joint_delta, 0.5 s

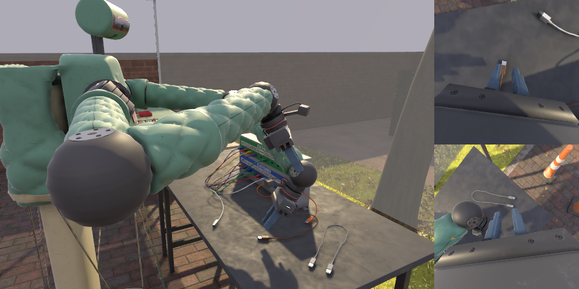R joints 129 91 -124 137 -116 86 -105, 570 -503 315, 44 -23 -87, -47 -88 0, 24. L joints 85 -15 -110 71 -60 85 61, 553 -367 63, -49 18 -85, 34 94 1, 24. Torso joints 718. Base. Camera 151 -1140 590, 28 92 -28, 96 -29 -2

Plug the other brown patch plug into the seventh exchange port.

L490499496494497488508500 B500500500
